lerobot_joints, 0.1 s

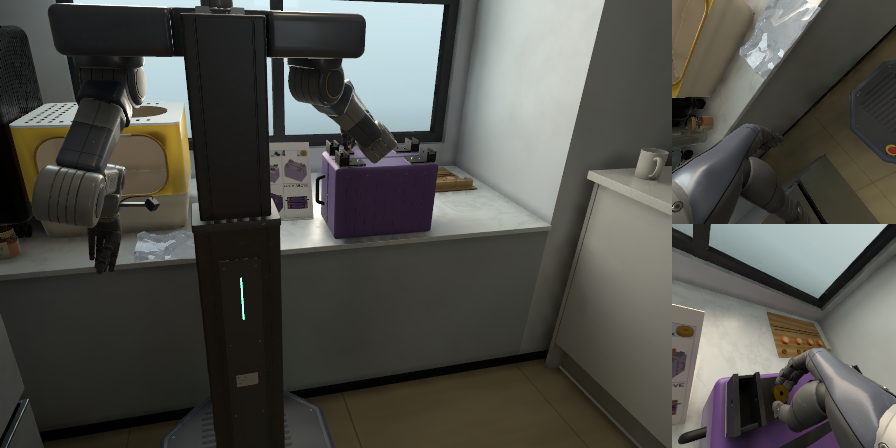R joints 54 55 -55 71 22 -75 40, 597 -456 962, 2 2 -100, 78 -63 0, 18, tips 13 30 124, 23 63 125, 5 63 124, -10 40 59, -21 40 53. L joints -13 -57 17 129 0 -63 -1, 127 305 812, -44 26 -86, -90 -4 44, 96, tips 15 12 123, 21 -106 124, 4 -106 125, -13 -107 122, -28 -104 102. Torso joints 637. Base. Camera -968 47 1392, 87 -26 -41, -27 -96 3
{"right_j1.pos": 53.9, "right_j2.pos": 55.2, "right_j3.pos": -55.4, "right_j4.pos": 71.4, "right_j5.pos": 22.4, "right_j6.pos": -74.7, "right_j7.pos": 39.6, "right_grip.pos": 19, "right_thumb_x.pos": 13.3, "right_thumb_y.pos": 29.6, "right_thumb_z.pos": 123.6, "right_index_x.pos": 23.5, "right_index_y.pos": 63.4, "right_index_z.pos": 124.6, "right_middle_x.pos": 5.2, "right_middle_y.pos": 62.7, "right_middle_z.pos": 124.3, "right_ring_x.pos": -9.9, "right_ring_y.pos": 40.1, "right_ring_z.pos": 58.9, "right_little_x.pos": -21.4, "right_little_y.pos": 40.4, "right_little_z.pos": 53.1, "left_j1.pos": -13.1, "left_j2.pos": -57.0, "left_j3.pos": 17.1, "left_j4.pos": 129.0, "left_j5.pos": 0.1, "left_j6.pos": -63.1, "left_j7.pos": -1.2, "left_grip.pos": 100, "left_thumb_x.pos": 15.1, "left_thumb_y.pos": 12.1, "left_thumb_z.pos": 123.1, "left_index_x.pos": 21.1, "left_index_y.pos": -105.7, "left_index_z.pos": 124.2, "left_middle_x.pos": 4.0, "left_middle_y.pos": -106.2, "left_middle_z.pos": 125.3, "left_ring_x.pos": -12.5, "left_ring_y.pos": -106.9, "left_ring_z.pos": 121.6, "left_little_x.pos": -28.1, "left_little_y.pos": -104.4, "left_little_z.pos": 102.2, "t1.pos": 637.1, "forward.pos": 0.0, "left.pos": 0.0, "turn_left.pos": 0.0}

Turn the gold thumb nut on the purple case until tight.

{"right_j1.pos": 46.5, "right_j2.pos": 56.9, "right_j3.pos": -54.7, "right_j4.pos": 66.8, "right_j5.pos": 11.8, "right_j6.pos": -84.9, "right_j7.pos": 62.4, "right_grip.pos": 4, "right_thumb_x.pos": 17.9, "right_thumb_y.pos": 50.9, "right_thumb_z.pos": 116.5, "right_index_x.pos": 22.0, "right_index_y.pos": 54.4, "right_index_z.pos": 121.8, "right_middle_x.pos": 5.2, "right_middle_y.pos": 53.6, "right_middle_z.pos": 120.5, "right_ring_x.pos": -10.0, "right_ring_y.pos": 41.0, "right_ring_z.pos": 57.4, "right_little_x.pos": -21.4, "right_little_y.pos": 41.5, "right_little_z.pos": 51.1, "left_j1.pos": -13.1, "left_j2.pos": -56.9, "left_j3.pos": 17.1, "left_j4.pos": 128.9, "left_j5.pos": 0.1, "left_j6.pos": -63.1, "left_j7.pos": -1.2, "left_grip.pos": 100, "left_thumb_x.pos": 15.1, "left_thumb_y.pos": 12.1, "left_thumb_z.pos": 123.1, "left_index_x.pos": 21.1, "left_index_y.pos": -105.7, "left_index_z.pos": 124.2, "left_middle_x.pos": 4.0, "left_middle_y.pos": -106.2, "left_middle_z.pos": 125.3, "left_ring_x.pos": -12.5, "left_ring_y.pos": -106.9, "left_ring_z.pos": 121.6, "left_little_x.pos": -28.1, "left_little_y.pos": -104.4, "left_little_z.pos": 102.2, "t1.pos": 637.7, "forward.pos": 0.1, "left.pos": 0.1, "turn_left.pos": 0.0}
